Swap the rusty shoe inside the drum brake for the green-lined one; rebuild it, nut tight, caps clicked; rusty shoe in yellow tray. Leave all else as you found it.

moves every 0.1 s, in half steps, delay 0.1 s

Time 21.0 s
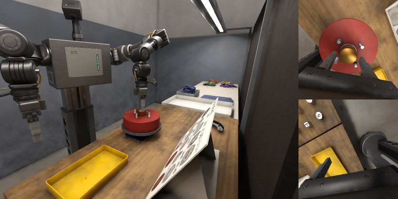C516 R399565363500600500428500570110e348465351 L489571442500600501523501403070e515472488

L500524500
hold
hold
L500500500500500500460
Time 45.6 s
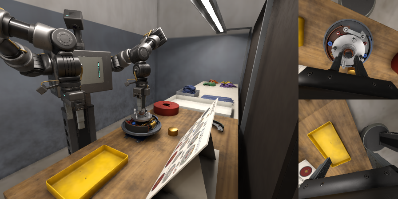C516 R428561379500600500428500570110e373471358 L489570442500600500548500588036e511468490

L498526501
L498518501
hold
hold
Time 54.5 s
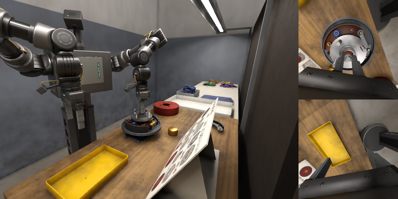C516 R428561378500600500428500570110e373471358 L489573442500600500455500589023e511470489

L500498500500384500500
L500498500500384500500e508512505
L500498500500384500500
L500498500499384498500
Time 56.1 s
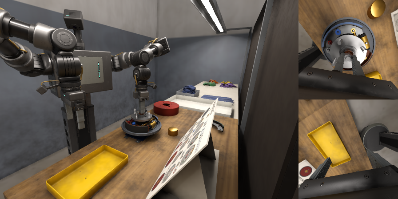C516 R428561378500600500428500570110e373471358 L489573442500600500560500420023e517481492

L501498502502384499500e495492496
L501498502500384500500e493484497
L501498502500384500500
L501498502500384500500
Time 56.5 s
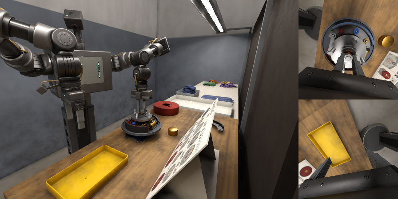C516 R428561378500600500428500570110e373471358 L489573442500600500598500479023e517480492

L501498502500386500500e502510499
L501498502500410500500
L500498500500452500500
hold
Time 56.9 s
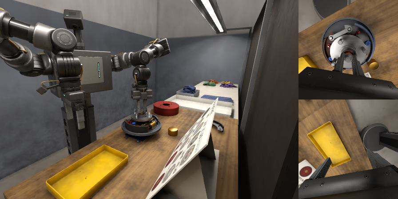C516 R428561378500600500428500570110e373471358 L489573442500600500589500545023e518482492

L500498500500498500500
hold
L501498502500500500513
hold
hold
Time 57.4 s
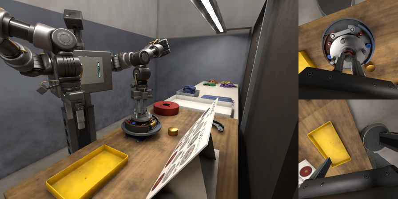C516 R428561378500600500428500570110e373471358 L489573442500600500588500548023e518482492

hold
L498500501500508500500
L497500499500544500500
L499500498500586500500
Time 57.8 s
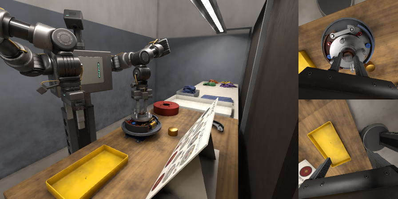C516 R428561379500600500428500570110e373471358 L489573442500600500590500544036e517482492

L500500500500610500500e493486497
L500500500500614500500
L500500500500616500500
L500500500500616500500e493488497
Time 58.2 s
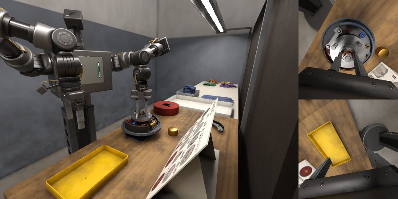C516 R428561378500600500428500570110e373471358 L489573442500600500596500471036e517480491

L500500500500616500500
L500500500500614500500
L498500501500614500500e491482497
L498500501500614500500
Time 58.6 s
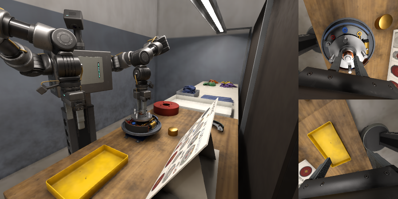C516 R428561378500600500428500570110e373471358 L489573442500600500537500407036e515477491

L498498501500616500500
L500498500500616500500
L500500500500616500500e491484497
L500500500500614500500
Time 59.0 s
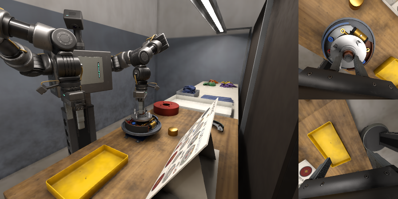C516 R428561378500600500428500570110e373471358 L489573442500600500467500406036e514474490

L501498502500614500500
L500500500500614500500
L500500500500616500500e491484497
L500500500500616500500
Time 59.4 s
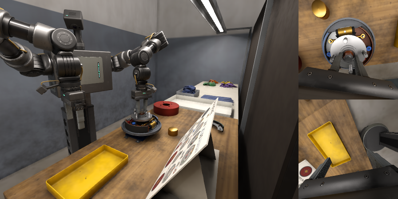C516 R428561378500600500428500570110e373471358 L489573442500600500405500467036e512471490

L501498502500616500500
L498500501500616500500e491484497
L500500500500614500500
L500500500500614500500e501500502
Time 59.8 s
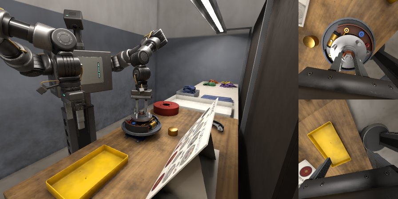C516 R428561378500600500428500570110e373471358 L489573442501600500411500546036e510468489

L500500500501614502500
L500500500501616502500
L500498500500616500500
L500500500500610500500e503504501
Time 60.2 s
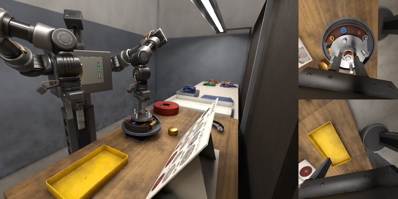C516 R428561378500600500428500570110e373471358 L489573442500600500471500596036e510468489

L500500500500570500500
L500500500500528500500e509512503
hold
L500500500500500500464
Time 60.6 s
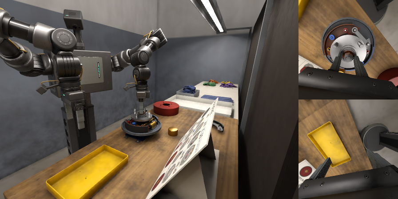C516 R428561378500600500428500570110e373471358 L489573442500600500503500600036e511470489

hold
hold
hold
hold
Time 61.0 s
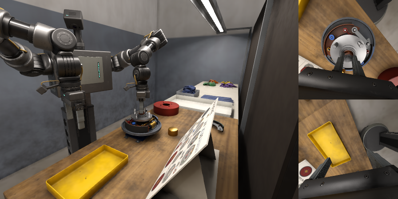C516 R428561379500600500428500570110e373471358 L489573442501600500503500600023e511470489

hold
L498500501500492500500
L498500501500456500500
L498500501500414500500
L500500500500390500500
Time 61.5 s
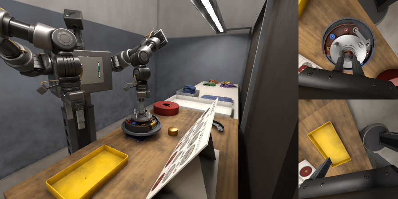C516 R428561378500600500428500570110e373471358 L489573442500600500474500597023e512471490

L500500500498384501500e508512505
L500500500500386500500
L500500500500386500500
L500500500499384498500
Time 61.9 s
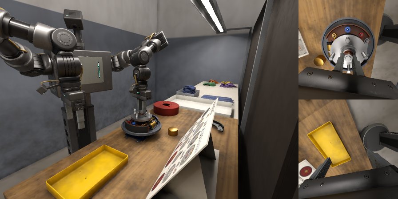C516 R428561379500600500428500570110e373471358 L489573442500600501418500557023e514474490

L500500500499384498500e507512503
L500500500499384498500
L500500500499384498500
L502500499499384498500e506510501
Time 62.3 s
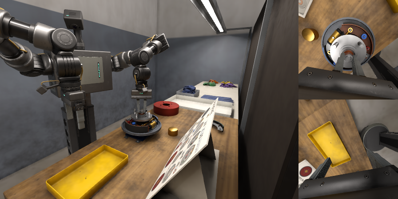C516 R428561378500600500428500570110e373471358 L489573442500600500402500480023e515477491

L502500499499384498500
L502500499499386498500
L502500499500384500500
L502500499500384500500e503510501
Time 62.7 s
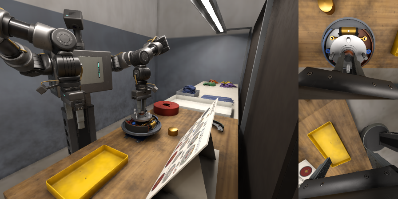C516 R428561378500600500428500570110e373471358 L489573442500600500446500416023e517479492

L502500499501384497500
L502500499502384499500
L503500501500384500500e503506501
L503500501500386500500e494488499
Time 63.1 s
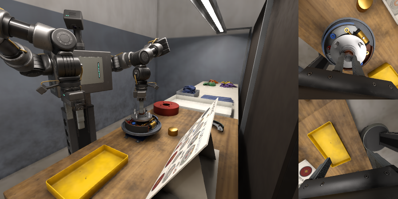C516 R428561378500600500428500570110e373471358 L489573442500600500524500403023e517481492

L503500501502384499500
L501500502502384499500
L501500502500384500500e503508501
L501500502500386500500e496492498
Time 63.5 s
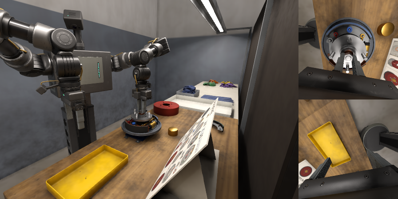C516 R428561378500600500428500570110e373471358 L489573442500600500591500460023e517481492

L501500502502386499500e493484497
L501500502500386500500
L501500502500392500500
L501500502500428500500
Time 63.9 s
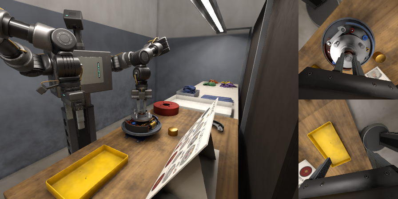C516 R428561378500600500428500570110e373471358 L489573442500600500593500536023e517481492

hold
hold
hold
L501500502500500500513
hold
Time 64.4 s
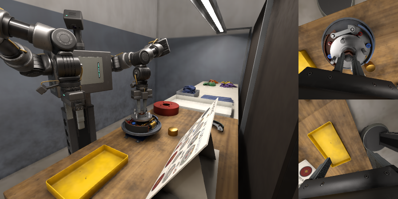C516 R428561378500600500428500570110e373471358 L489573442500600500588500548023e517481492

hold
hold
L497500499500508500500
L497500499500546500500e495490496
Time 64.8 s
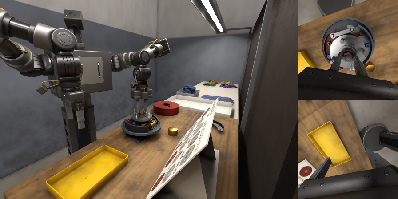C516 R428561379500600500428500570110e373471358 L489573442500600500588500548036e517482492

L499498498500586500500
L500498500500610500500
L501500502500614500500e490484495
L500500500500616500500
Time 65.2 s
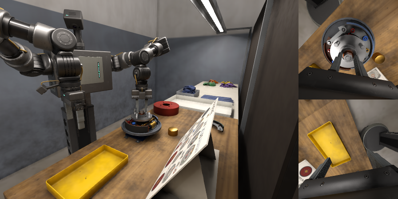C516 R428561378500600500428500570110e373471358 L489573442500600500598500481036e516479491

L500500500500616500500
L498500501500616500500
L498500501500616500500e491484497
L500498500500616500500
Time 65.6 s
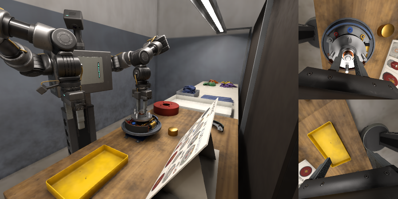C516 R428561378500600500428500570110e373471358 L489573442500600500563500422036e515476491

L500498500500616500500
L500500500500616500500
L500500500500614500500e490482495
L500500500500616500500
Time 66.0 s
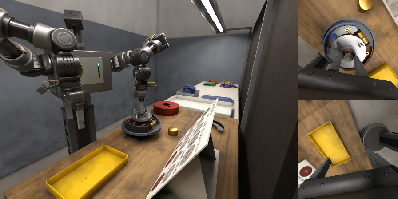C516 R428561378500600500428500570110e373471358 L489573442500600500487500401036e513473490

L500498500500616500500
L498500501500616500500
L500500500500616500500e492484498
L500500500500616500500
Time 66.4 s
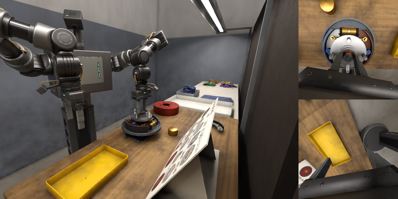C516 R428561378500600500428500570110e373471358 L489573442500600500419500441036e512470490

L500500500500614500500
L500500500500614500500e492484498
L500498500500614500500e498494501
L500498500501616502500
